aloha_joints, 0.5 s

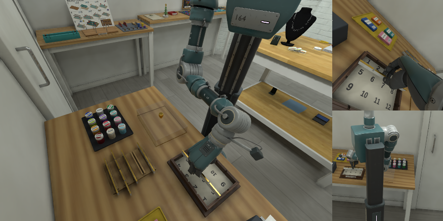R joints 15 0 -52 89 -22 -89 72, 453 71 60, -5 -1 -100, 92 -38 -4, 0, tips 15 40 124, 24 54 125, 6 54 125, -10 40 61, -20 38 54. Torso joints 901. Base. Camera 735 96 586, -61 -38 -69, -56 83 4
[0.263, 0.003, -0.903, 1.546, -0.380, -1.555, 1.256, 0.00, 0.015, 0.040, 0.124, 0.024, 0.054, 0.125, 0.006, 0.054, 0.125, -0.010, 0.040, 0.061, -0.020, 0.038, 0.054, 0.901, 0.000, 0.000, 0.000]

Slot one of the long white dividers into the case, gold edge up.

[0.264, -0.011, -0.901, 1.523, -0.396, -1.557, 1.277, 0.00, 0.017, 0.052, 0.120, 0.022, 0.046, 0.123, 0.005, 0.048, 0.122, -0.010, 0.040, 0.062, -0.020, 0.038, 0.054, 0.901, 0.000, 0.000, 0.000]
